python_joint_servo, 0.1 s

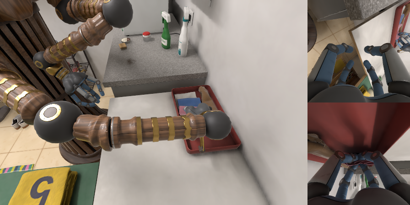R joints 17 79 -86 43 120 -80 -132, 848 -8 863, -20 62 -76, -84 29 46, 6, tips 0 -13 176, 11 -5 175, -1 12 175, -12 3 174. L joints -17 100 -116 145 66 -108 33, 339 -52 883, 66 6 -75, 47 75 47, 54, tips 0 37 179, 37 0 178, 0 -37 179, -37 0 178. Torso joints 231. Base. Camera 834 -444 1419, -26 62 -74, 94 33 -5
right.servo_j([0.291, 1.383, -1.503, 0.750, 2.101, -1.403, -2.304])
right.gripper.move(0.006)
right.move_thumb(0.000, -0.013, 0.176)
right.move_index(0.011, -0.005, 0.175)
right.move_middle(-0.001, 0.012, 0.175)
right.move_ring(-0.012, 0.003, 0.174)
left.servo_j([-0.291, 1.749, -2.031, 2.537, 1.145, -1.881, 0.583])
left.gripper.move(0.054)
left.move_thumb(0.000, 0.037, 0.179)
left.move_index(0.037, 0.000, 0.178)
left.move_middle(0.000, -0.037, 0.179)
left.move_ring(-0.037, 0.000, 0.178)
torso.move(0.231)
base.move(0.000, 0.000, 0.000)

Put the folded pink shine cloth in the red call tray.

right.servo_j([0.295, 1.388, -1.491, 0.770, 2.102, -1.405, -2.284])
right.gripper.move(0.000)
right.move_thumb(0.000, 0.000, 0.168)
right.move_index(-0.008, 0.000, 0.162)
right.move_middle(0.000, -0.007, 0.162)
right.move_ring(0.007, 0.000, 0.162)
left.move_thumb(0.000, 0.037, 0.178)
left.move_index(0.037, 0.000, 0.179)
left.move_middle(0.000, -0.037, 0.178)
left.move_ring(-0.037, 0.000, 0.179)
